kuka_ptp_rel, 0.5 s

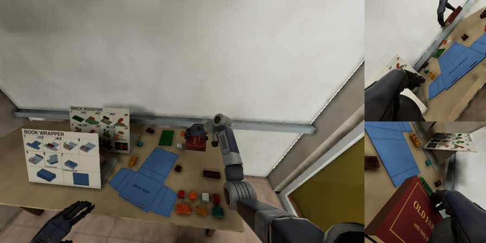R joints 3 46 -2 64 34 -82 -84, 649 -134 892, 38 -8 -92, 21 98 0, 96, tips 14 -20 119, 21 113 119, 6 111 125, -12 108 120, -27 101 104. L joints -8 -41 65 115 99 -71 -88, 268 360 869, 48 -5 -88, -78 44 -45, 96, tips 15 12 123, 21 -106 124, 4 -106 125, -13 -107 122, -28 -104 102. Torso joints 569. Base. Camera 119 -6 1444, 79 -6 -61, -7 -100 0

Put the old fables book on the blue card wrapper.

R: PTP_REL {A1 -0.25, A2 -0.08, A3 -0.14, A4 0.35, A5 -0.23, A6 -0.02, A7 0.38}
R: SET_thumb({thumb_x 1.5, thumb_y -2.9, thumb_z -0.1})
R: SET_middle({middle_x -1.4, middle_y -0.9, middle_z 0.0})
R: SET_ring({ring_x 0.2, ring_y -1.0, ring_z 0.4})
L: PTP_REL {A1 -0.35, A2 0.11, A3 0.50, A4 -0.58, A5 0.31, A6 -0.29, A7 -0.22}
SET_base({forward -2.7, left 19.9, turn_left -1.77})
